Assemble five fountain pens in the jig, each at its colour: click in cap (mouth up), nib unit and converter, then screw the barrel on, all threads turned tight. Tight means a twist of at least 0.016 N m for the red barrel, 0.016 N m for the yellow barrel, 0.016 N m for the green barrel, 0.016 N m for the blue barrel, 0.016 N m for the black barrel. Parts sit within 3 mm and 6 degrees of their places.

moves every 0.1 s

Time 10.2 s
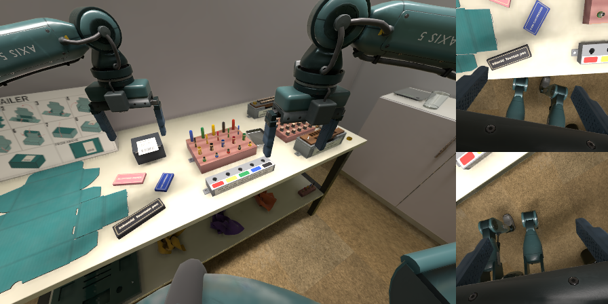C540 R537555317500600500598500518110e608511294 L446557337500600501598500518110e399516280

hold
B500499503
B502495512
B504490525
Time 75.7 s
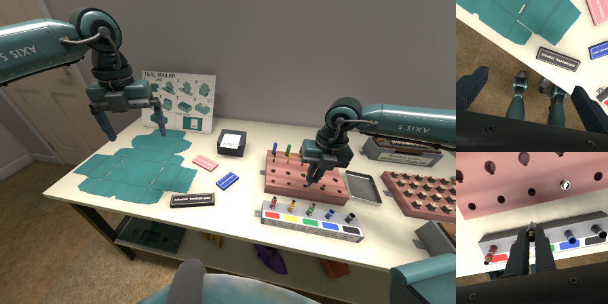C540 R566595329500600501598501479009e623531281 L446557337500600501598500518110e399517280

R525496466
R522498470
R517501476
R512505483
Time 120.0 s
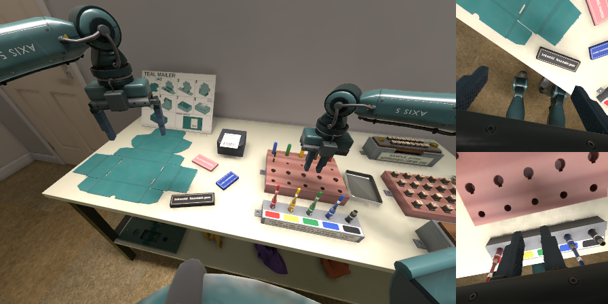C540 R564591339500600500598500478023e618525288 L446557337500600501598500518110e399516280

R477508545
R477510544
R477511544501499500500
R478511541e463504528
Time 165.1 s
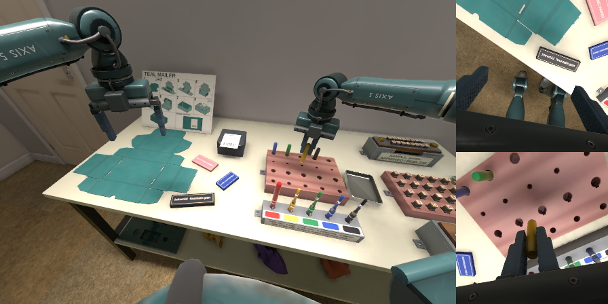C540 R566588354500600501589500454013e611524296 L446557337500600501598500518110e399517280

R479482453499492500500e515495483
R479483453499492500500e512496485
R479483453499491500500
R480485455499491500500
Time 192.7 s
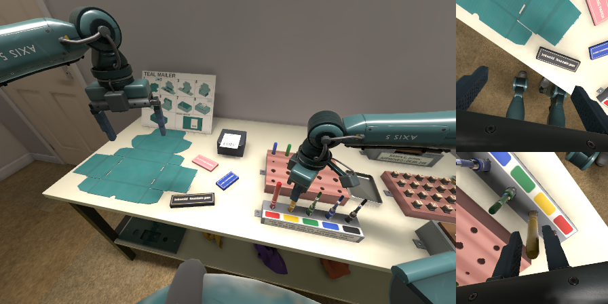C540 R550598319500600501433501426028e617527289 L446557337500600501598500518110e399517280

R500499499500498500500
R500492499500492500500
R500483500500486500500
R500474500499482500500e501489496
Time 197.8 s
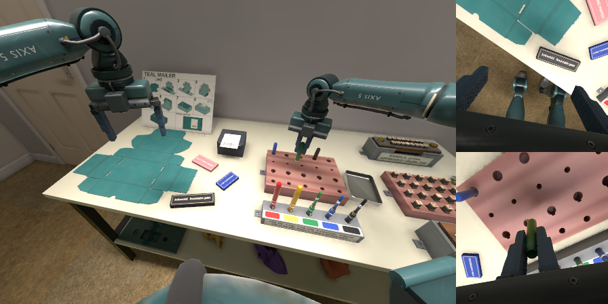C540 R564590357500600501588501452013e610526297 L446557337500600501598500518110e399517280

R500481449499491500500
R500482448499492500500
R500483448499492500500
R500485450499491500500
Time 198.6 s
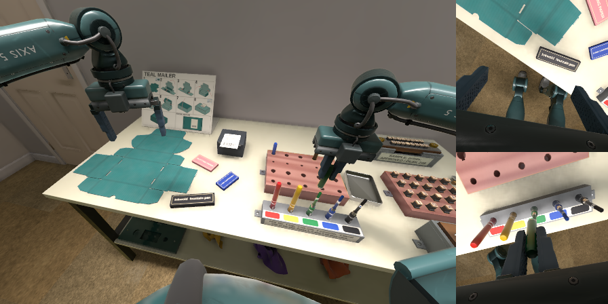C540 R564579319500600501597500476013e626530276 L446557337500600501598500518110e399517280

R500502492
R500502499
hold
hold
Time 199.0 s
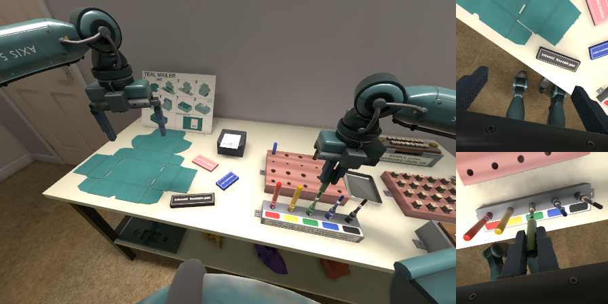C540 R564579317500600501598501479013e627530275 L446557337500600501598500518110e399517280

hold
R500503499
R499506499e499497500
R500512499
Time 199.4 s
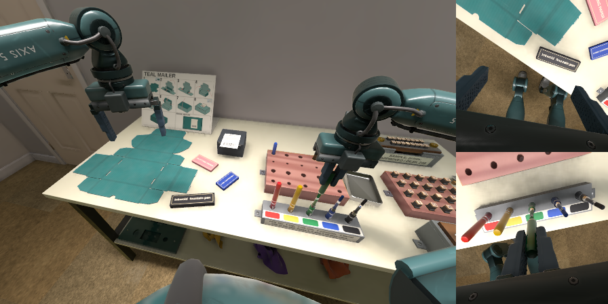C540 R563581316500600501598500479013e627530275 L446557337500600501598500518110e399517280

R500517500
R500523500
R500523500
R500520500
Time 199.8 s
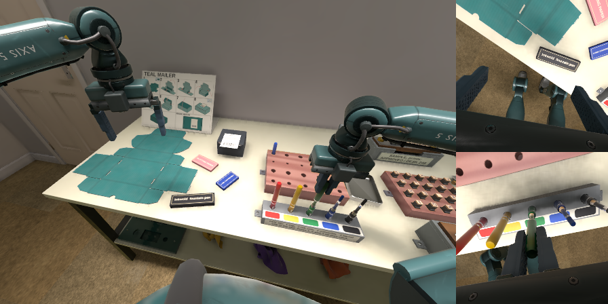C540 R564590316500600501598501479013e627531275 L446557337500600501598500518110e399517280

R501515500
R500510500
R500505500
R500502500
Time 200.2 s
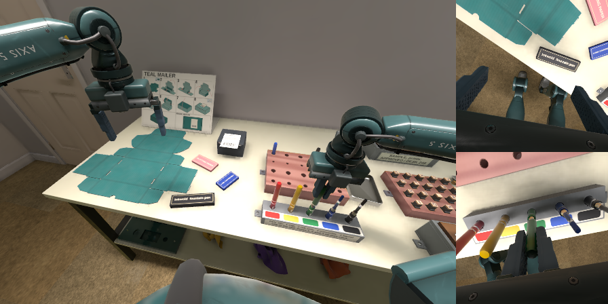C540 R564594316499600501598501479013e627532275 L446557337500600501598500518110e399517280

hold
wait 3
R499501500
R499503500
R500505500
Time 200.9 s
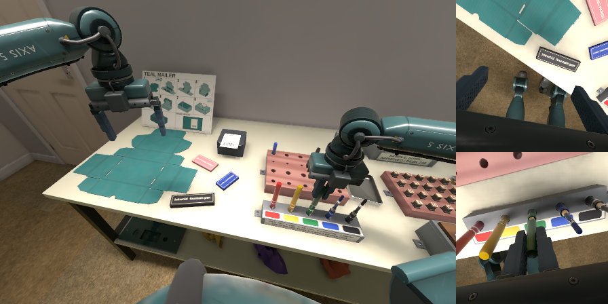C540 R563595316499600501598501479013e627533275 L446557337500600501598500518110e399517280

R500507500
R500507500
R500504500
hold
hold
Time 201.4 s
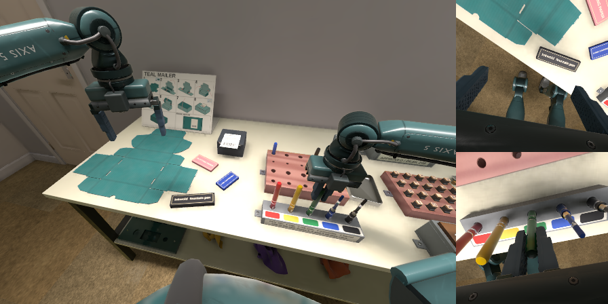C540 R563597316499600501598501479013e627533276 L446557337500600501598500518110e399517280

R500501500500522500500
R500501500500544500500
R500501500500554500500
R500501500500555500500e499497501
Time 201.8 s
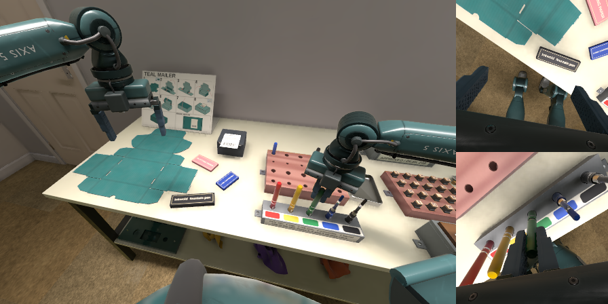C540 R563597316500600501575501434013e627533276 L446557337500600501598500518110e399517280

R500501500501555500500
R500501501501555500500
R500501501500554501500
R500501501501554501500
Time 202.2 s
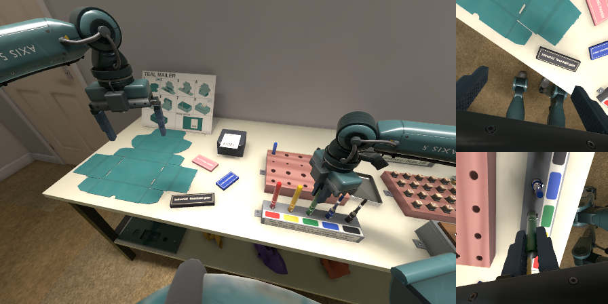C540 R563597317500600501505501400013e627533276 L446557337500600501598500518110e399517280

R500501501501554500500
R500501501501554500500e500498500
R501501501501555500500
R501501501501555500500
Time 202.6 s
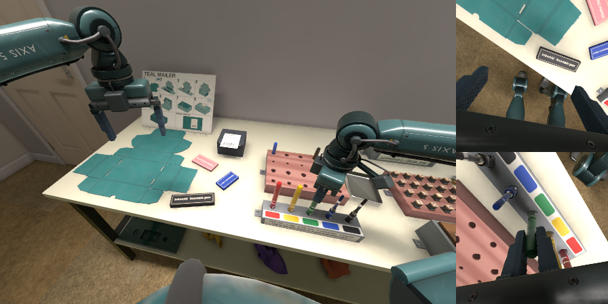C540 R563597317500600501432501427013e626533276 L446557337500600501598500518110e399516280

R501501501501554500500
R501501501501554500500
R501502501501554500500e501498499
R501502501501554500500
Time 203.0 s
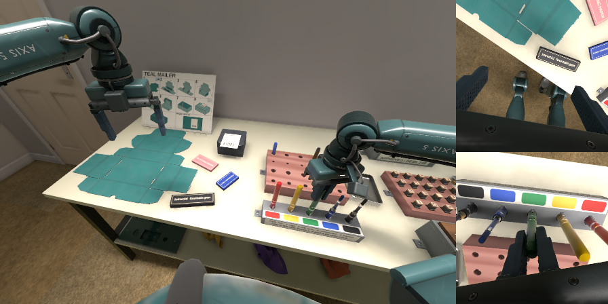C540 R563597317500600501400500497013e627533276 L446557337500600501598500518110e399517280

R501502501501554499500
R501502501501554499500
R501502500501555500500
R501502500501555500500e499498500
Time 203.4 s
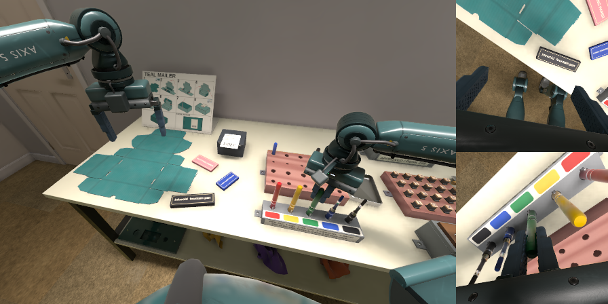C540 R563597317500600501428499570013e627534276 L446558337500600501598500518110e399517280

R501502500500554500500
R501502500500554499500
R501502500500554499500
R501502500500551500500
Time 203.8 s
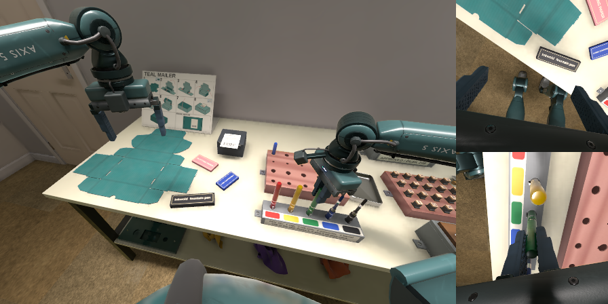C540 R563597316500600500499500600013e627533276 L446557337500600501598500518110e399517280

R501502500500532500500
R501502500500512499500
R501502500500502499500
hold
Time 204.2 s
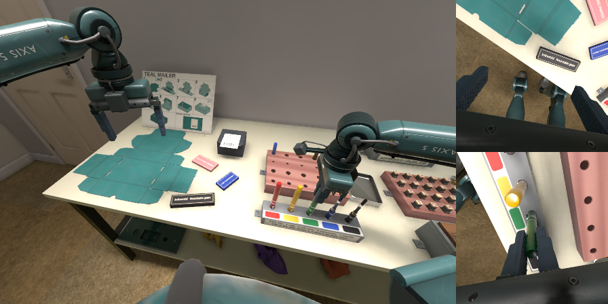C540 R563597317500600500528500596013e627533276 L446557337500600501598500518110e399517280

R501502500500500499510
R501502500500500499507
R501501500
hold
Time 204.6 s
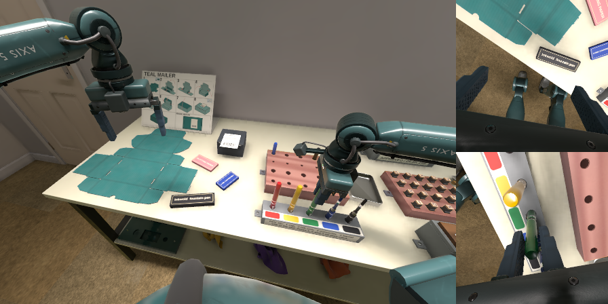C540 R564597316500600500529500596020e627534276 L446557337500600501598500518110e399517280

R500499500500495500500
R500500500500476500500
R500500500500456500500e499496500
R500500500500446500500
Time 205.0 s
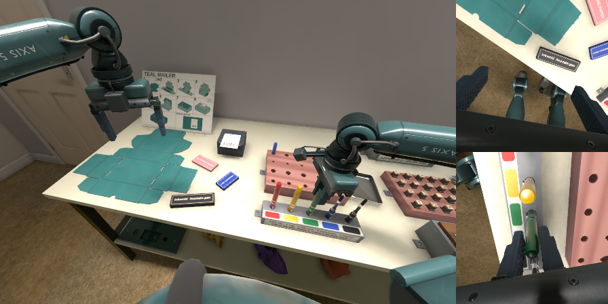C540 R564597316500600500496500600020e627533276 L446557337500600501598500518110e399517280

R500500500500443500500
R500501500499443499500
R500500500500443499500
R500500500500443500500
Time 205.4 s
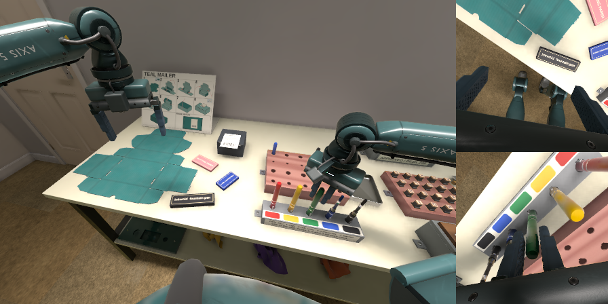C540 R564597316501600501423500564020e626533276 L446557337500600501598500518110e399517280

R500500500500444500500e500498499
R500500501500444499500
R500500500500443499500
R500500500499443500500
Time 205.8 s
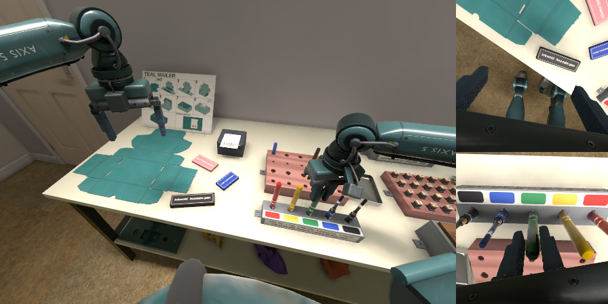C540 R564598316501600501401501486020e627533276 L446557337500600501598500518110e399517280

R500500500499443500500
R500500500500443500500
R500500500500443500500e501497498
R500500500500444499500
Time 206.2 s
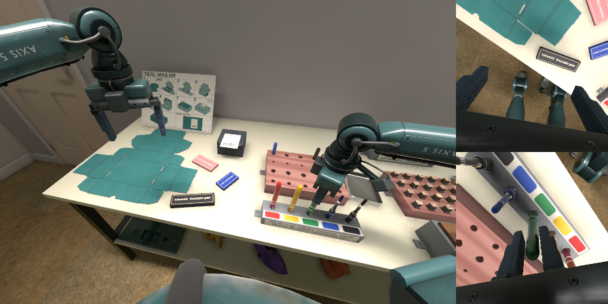C540 R564598316500600501445501417020e627533275 L446557337500600501598500518110e399517280

R500500500500444499500
R500500500499443499500
R500500500499443500500
R500500500499443500500
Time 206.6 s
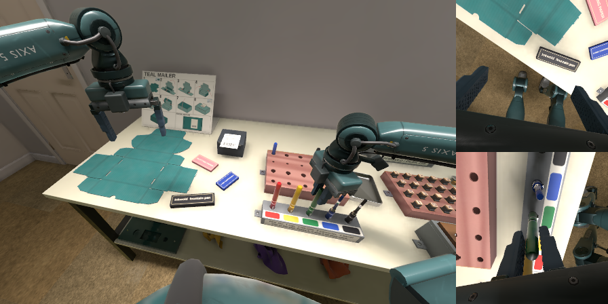C540 R564598316500600501524501403020e627534276 L446557337500600501598500518110e399517280

R500500500500443500500e500499499
R500500500500443500500
R500500500500443499500
R500500500500444499500
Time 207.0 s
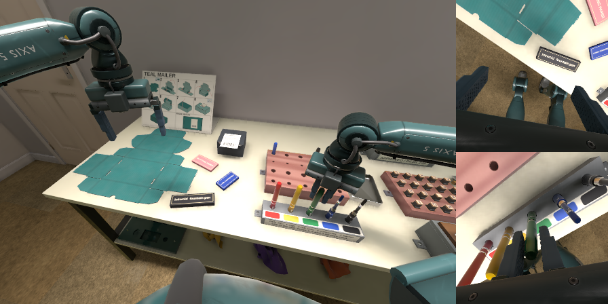C540 R564597317500600501588501453020e627533275 L446557337500600501598500518110e399517280

R500500500499443499500e500498501
R500500500499443500500
R500500500500443500500
R500500500500443500500
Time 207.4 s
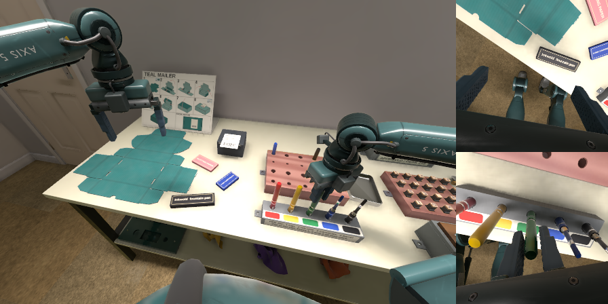C540 R564598316500600501594500534020e627534276 L446557337500600501598500518110e399517280

R500500500500447499500e499497501
R500500500500467499500
R500500500500488500500
hold
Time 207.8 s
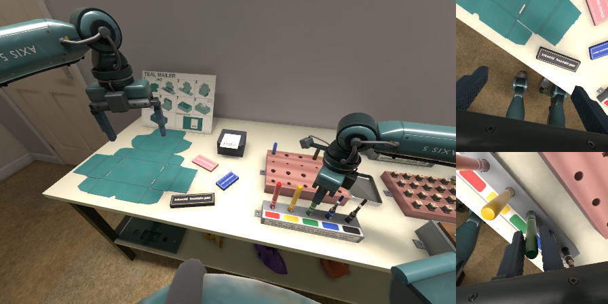C540 R564597316500600501566499575020e627533276 L446557337500600501598500518110e399517280

R500500500500500500480
hold
hold
hold
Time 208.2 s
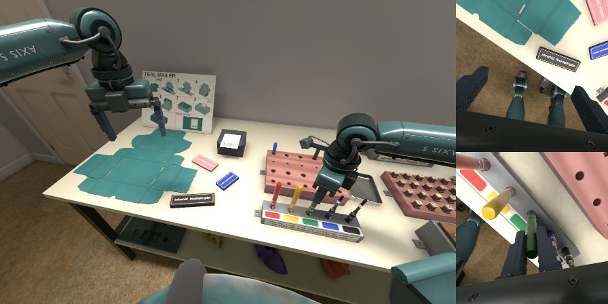C540 R564598316500600501566500576013e627533276 L446557337500600501598500518110e399517280

R500500500500504500500
R500500500500523500500
R500500500500544500500
R500500501500555500500
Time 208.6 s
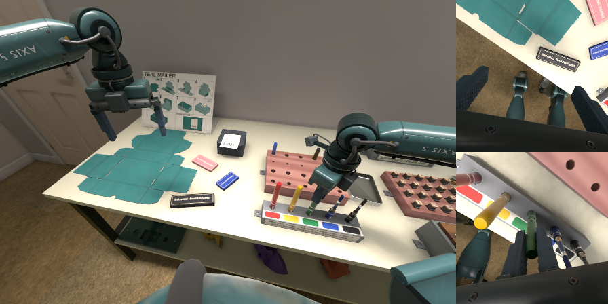C540 R563598316500600500586500550013e627533276 L446557337500600501598500518110e399517280

R501500501501557500500
R501500501501557500500e500498499
R501500501501556500500
R501500501501557500500
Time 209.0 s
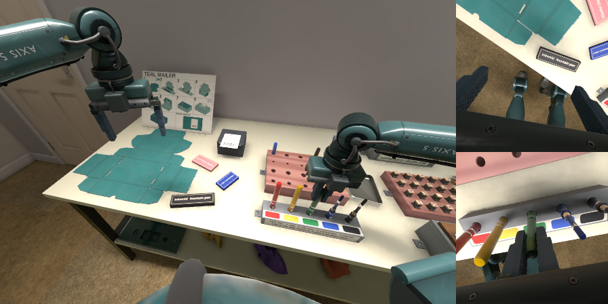C540 R563597316499600500595501470013e627533276 L446557337500600501598500518110e399517280

R501500501501557500500
R501500501501557500500
R501500501501557499500e499498501
R501500501501557499500
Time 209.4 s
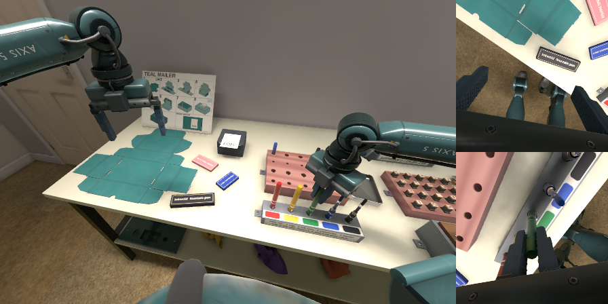C540 R563597316499600501541501409013e627533276 L446557337500600501598500518110e399516280

R502500501501557499500
R502500501501556500500
R502500500501557500500
R502500500501557499500e500497500
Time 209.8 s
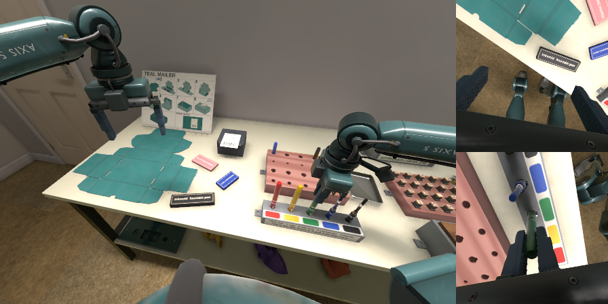C540 R563597316499600501460500408013e627533275 L446557337500600501598500518110e399516280

R502500500500557499500
R502500500500557499500
R502500500500557499500
R502500500500557499500
